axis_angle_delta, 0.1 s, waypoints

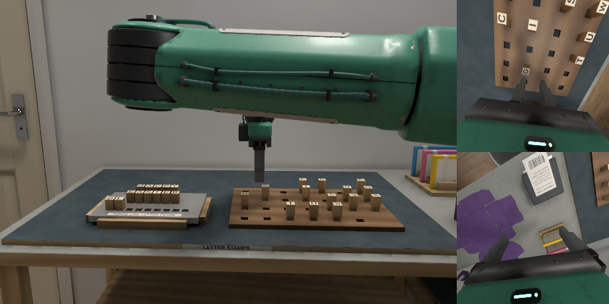R 574 64 246, 0 0 -100, 0 100 0, 110. L 432 599 89, 1 0 -100, -97 -24 -1, 29. Base. Camera -357 418 320, 93 30 -22, 30 -95 -1

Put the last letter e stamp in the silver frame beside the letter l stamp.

right position: 0.0 0.0 0.0; rotation: 0.90 -0.45 0.00 0.1
left position: 4.9 -8.9 0.0; rotation: -0.89 0.09 -0.46 0.5
base: 0.0 0.0 0.0
